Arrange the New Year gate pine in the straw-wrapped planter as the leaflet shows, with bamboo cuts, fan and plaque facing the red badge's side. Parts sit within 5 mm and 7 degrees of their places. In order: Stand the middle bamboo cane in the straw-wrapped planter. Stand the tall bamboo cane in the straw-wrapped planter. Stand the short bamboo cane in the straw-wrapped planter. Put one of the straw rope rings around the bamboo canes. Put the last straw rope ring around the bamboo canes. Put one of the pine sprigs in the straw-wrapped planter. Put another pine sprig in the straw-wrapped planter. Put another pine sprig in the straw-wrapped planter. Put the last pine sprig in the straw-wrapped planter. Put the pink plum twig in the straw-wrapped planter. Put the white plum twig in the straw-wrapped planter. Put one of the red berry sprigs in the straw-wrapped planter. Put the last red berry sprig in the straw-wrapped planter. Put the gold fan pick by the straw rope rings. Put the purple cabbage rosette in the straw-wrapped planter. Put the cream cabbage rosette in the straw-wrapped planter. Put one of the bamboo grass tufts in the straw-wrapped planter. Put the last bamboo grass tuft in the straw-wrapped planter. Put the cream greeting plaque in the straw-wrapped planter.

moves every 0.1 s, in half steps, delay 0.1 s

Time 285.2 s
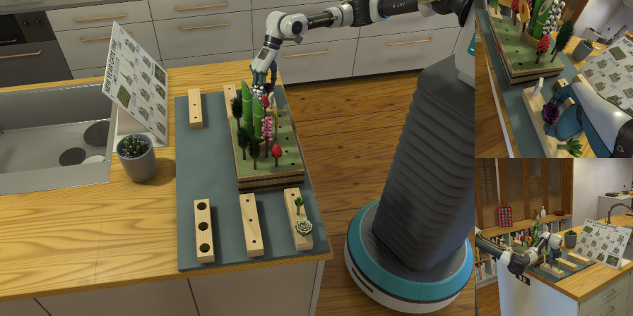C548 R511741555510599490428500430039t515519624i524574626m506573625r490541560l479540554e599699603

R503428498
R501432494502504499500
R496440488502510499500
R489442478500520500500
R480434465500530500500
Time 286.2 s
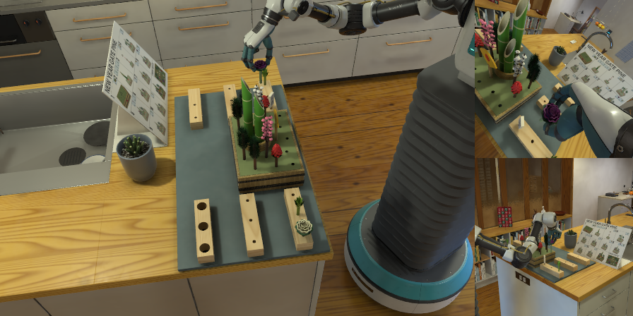C548 R504708544506599487410500457039t515519624i524574626m506573625r490541560l479540554e587700588

R476430443503540500500
R477432442502542499500
R477434442502540499500t502506499i499496499r499501499l500501499
R479434441500540500500
R481436444503540500500
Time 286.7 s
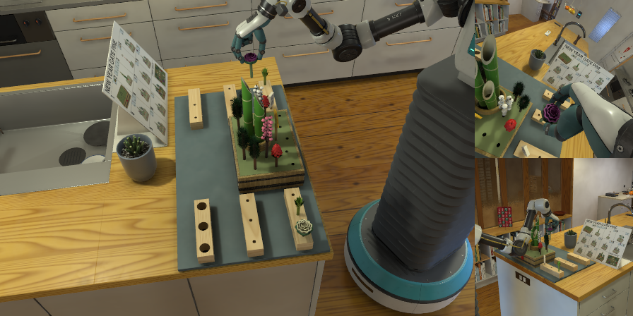C548 R497691530502599485400500492039t515519624i524574626m506573625r490541560l479540554e576699553

R483438443503542500500
R485440442503540500500
R485442442501540502500
R487442445501540502500
R490444446501540502500
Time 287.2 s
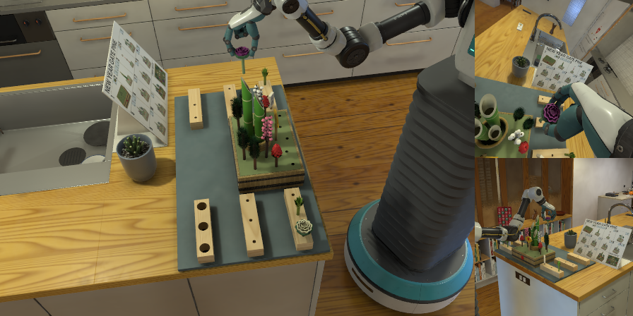C548 R491676516497599486404501527039t516519624i524574626m506573625r490542559l478541553e573684526

R492444446501540502500
R496448448501540502500
R499450451501540502500t499506499
R502462462500532500500
R503480480
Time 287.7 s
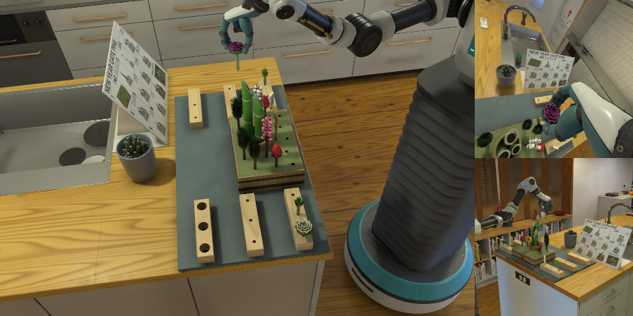C548 R489664503492599489419500558039t516519624i524574626m506573625r490542559l478541553e575663512

hold
hold
R503496500
hold
hold
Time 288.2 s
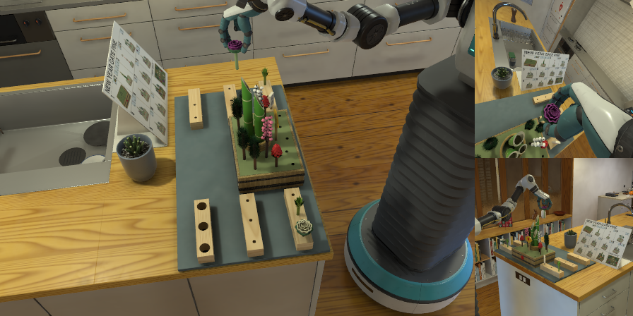C548 R488662501491599489423500564039t515519624i524574625m506573625r490542559l478541553e576657510

hold
hold
R506498501
R507496502
hold
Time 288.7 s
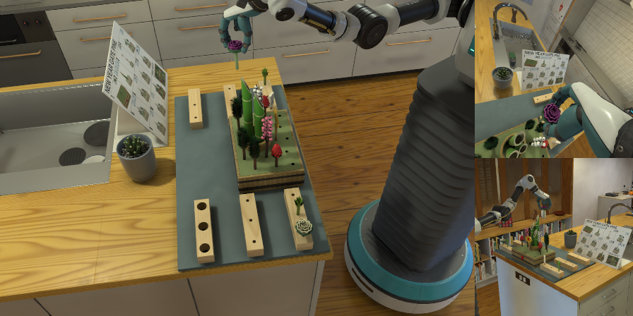C548 R488661500491599489423500564039t515519624i524574625m506573625r490542559l478541553e576658510

hold
hold
B500502499
B501508495
B503517489
B505526483
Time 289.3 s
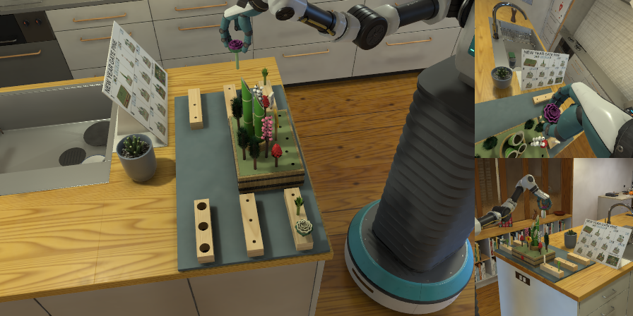C548 R489662501491599489423501564039t515519624i524574625m506573625r490542559l478541553e577658509

B507534477
B509541472
B510549468
B511555464
B513559460
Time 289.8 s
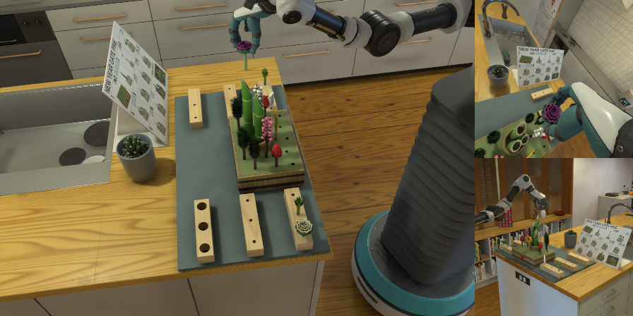C548 R496661498490599490429500571039t515519624i524574625m506573625r490542559l478541553e584658499

B514562458
B514566456
Rt502506500 B515569454
R505496496 B515569454
B515568455
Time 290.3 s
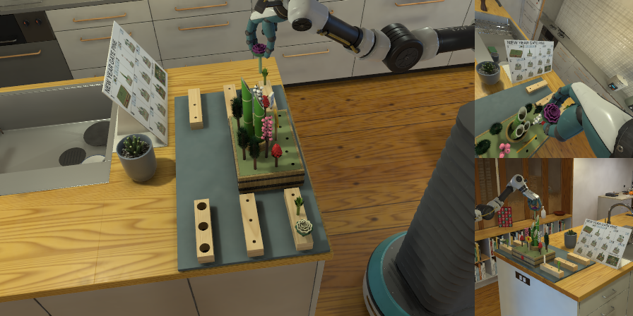C548 R506661494489599492442500581039t515519624i524574625m506573625r490542559l478541553e593658481

B514565456
Rt500507499 B513562458
B513559460
B511553465
B510548468
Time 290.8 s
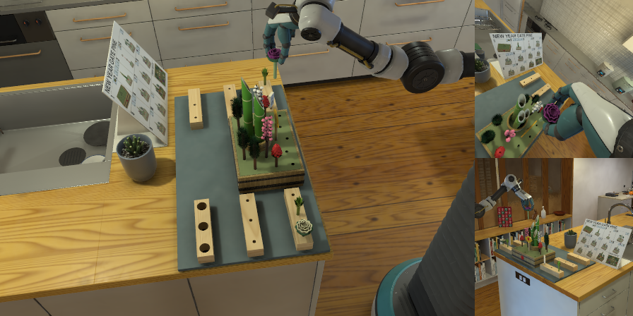C548 R516661487488599494456500590039t516519625i524574625m506572625r490542559l478541553e599658461

B508540473
B506532479
B504524484
B503515490
B501506496
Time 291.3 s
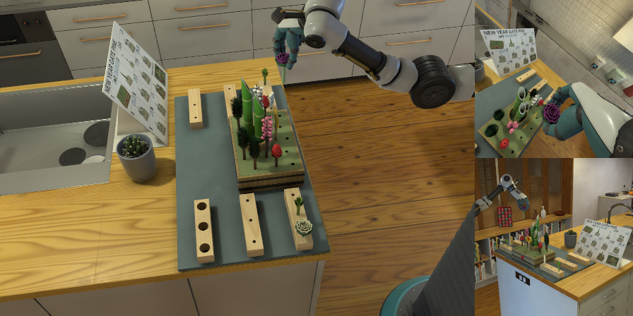C548 R521661482487599495464500593039t516519625i524574625m506572625r490542559l478541553e602658448

hold
hold
hold
hold
hold
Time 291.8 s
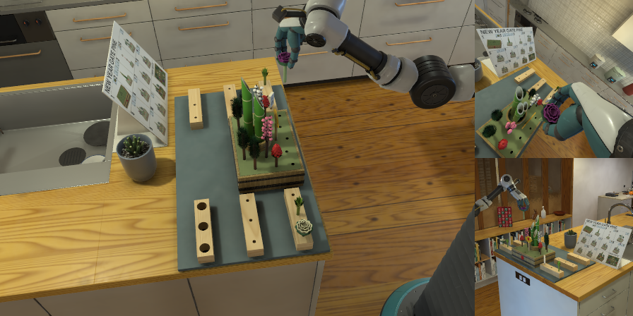C548 R521662484487599495465501594039t516519625i524574625m506572625r490542559l478541553e602658448

Rt499506499
hold
hold
R505538494500508500500
R508578487500516500500
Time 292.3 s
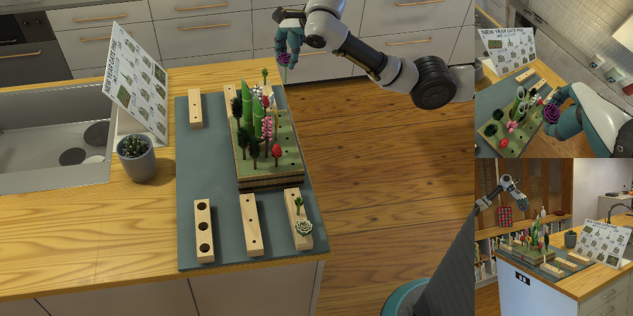C548 R521661483487599495465500594039t515519625i524574625m506573625r490542559l478541553e602658447

R509606478500522500500
R512606479500524500500
R513608478500524500500
R513608481500524500500
R511608482500524500500
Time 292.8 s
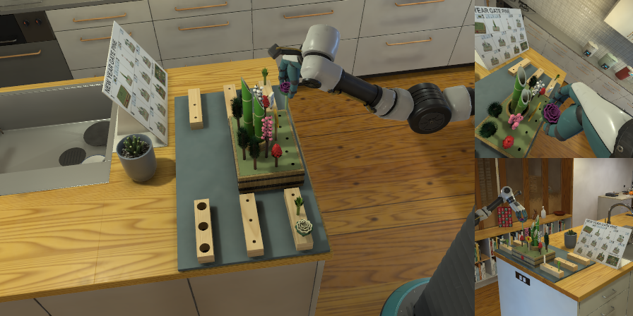C548 R523686479486599497482500598039t514519625i524574625m506573625r490542559l478541553e604677444

R507608482502522499500
R502600486502518499500t501507499
R498588491500514500500
R499564496
R500542497500504500500
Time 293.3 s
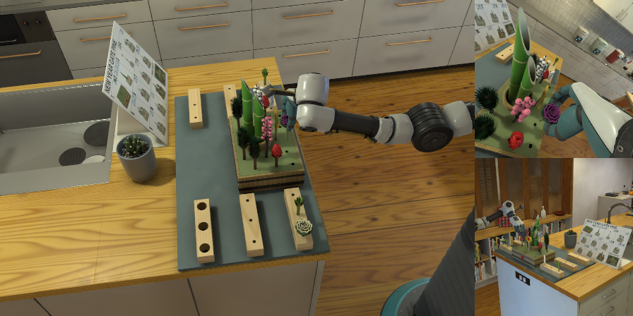C548 R524712476486599500499500600039t515519624i524574625m506573625r490542559l478541553e607689441

R503518498
hold
R503498498
hold
hold
R505508496
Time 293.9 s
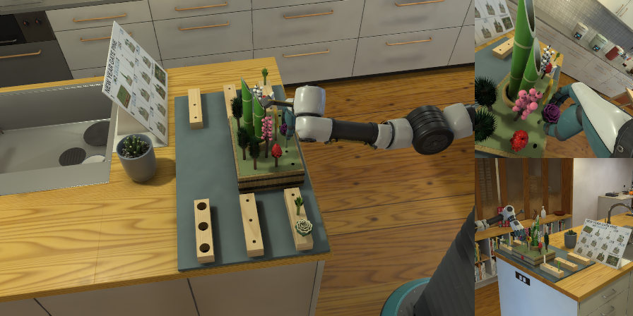C548 R523719476486599500501500600039t515519624i524574625m506573625r490542559l478541553e608690441

R506520495
R505520494
R504508495
R502504496
R503504498
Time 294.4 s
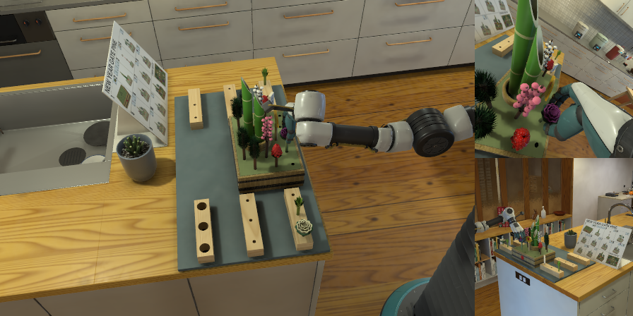C548 R524722475486599500501500600039t515519624i524574625m506573625r490542559l478541553e609692441

Rt502506499
hold
hold
R502502499
R502510499
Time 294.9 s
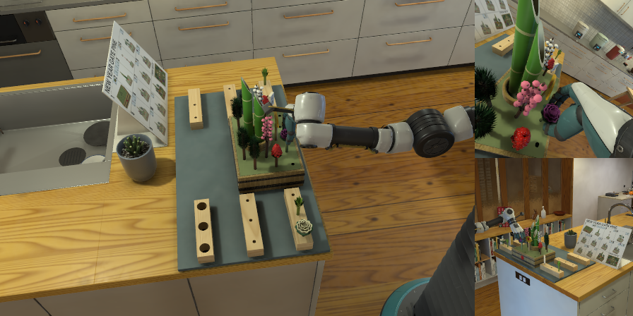C548 R524723475486599500501500600039t516519624i524574625m506573625r490542559l478541553e609693441

R502518499
R503522498
R503524498
R503522498
R502520496
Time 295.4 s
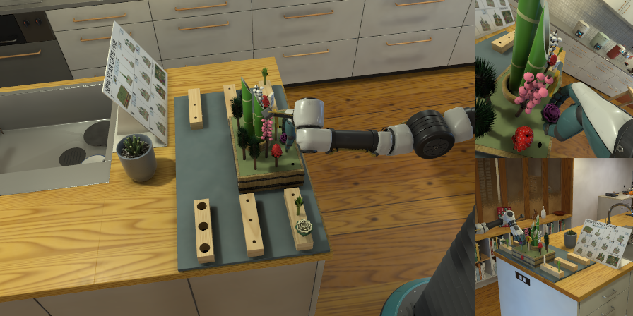C548 R524729476487599500501500600039t516519624i524574625m506572625r490542559l478541553e609694441

R502516496500500500500t500505499i500498500m500499500
R503508498t500502500i500499500
Rt500499500i500501500m500501500
Rt500496500i500503500m500503500
Rt500495500i500505500m500506500
